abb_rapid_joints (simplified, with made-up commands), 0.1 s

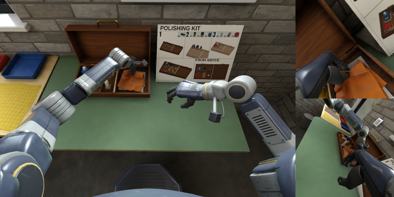R joints 79 47 -93 117 74 -64 -32, 390 -121 163, 9 17 -98, 44 87 20, 39, tips 15 20 124, 23 74 125, 6 74 125, -10 40 66, -22 39 60. L joints 17 54 -68 55 31 -52 31, 659 85 47, 0 0 -100, -99 16 0, 0, tips 15 -38 124, 23 -50 126, 7 -49 125, -10 -43 56, -22 -42 51. Torso joints 630. Base. Head 0 59. Camera 102 -1 675, 52 0 -86, 0 -100 0
T_ROB_R: MoveAbsJ [79.1,47.4,-92.5,117.4,74.2,-64.1,-32.1], v10, fine, tool0;
T_ROB_R: g_MoveTo 39.3;
T_ROB_R: Set_thumb [15.2,19.7,124.0];
T_ROB_R: Set_index [23.5,74.2,125.2];
T_ROB_R: Set_middle [6.4,73.9,124.9];
T_ROB_R: Set_ring [-9.9,40.3,66.3];
T_ROB_R: Set_little [-21.5,39.2,59.8];
T_ROB_L: MoveAbsJ [16.6,54.4,-68.4,55.0,31.1,-51.6,31.0], v10, fine, tool0;
T_ROB_L: g_MoveTo 0.0;
T_ROB_L: Set_thumb [15.1,-37.8,124.3];
T_ROB_L: Set_index [23.2,-50.4,125.8];
T_ROB_L: Set_middle [6.8,-49.4,125.0];
T_ROB_L: Set_ring [-9.9,-43.0,56.4];
T_ROB_L: Set_little [-21.9,-41.9,51.1];
Set_torso [629.6];
Set_base [0.0,0.0,0.0];
Set_head [0.0,58.7];

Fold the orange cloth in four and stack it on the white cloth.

T_ROB_R: g_MoveTo 38.9;
T_ROB_R: Set_thumb [15.3,19.6,124.0];
T_ROB_R: Set_middle [6.4,74.1,124.9];
T_ROB_R: Set_ring [-9.9,41.0,65.9];
T_ROB_R: Set_little [-21.5,39.2,60.1];
T_ROB_L: MoveAbsJ [15.5,55.1,-67.9,52.9,31.9,-50.8,30.3], v100, fine, tool0;
T_ROB_L: g_MoveTo 30.5;
T_ROB_L: Set_thumb [15.1,-20.7,124.3];
T_ROB_L: Set_index [24.2,-72.4,125.8];
T_ROB_L: Set_middle [6.8,-74.5,126.0];
T_ROB_L: Set_ring [-9.9,-42.0,62.4];
T_ROB_L: Set_little [-20.9,-39.9,56.7];
Set_base [0.0,0.1,0.0];
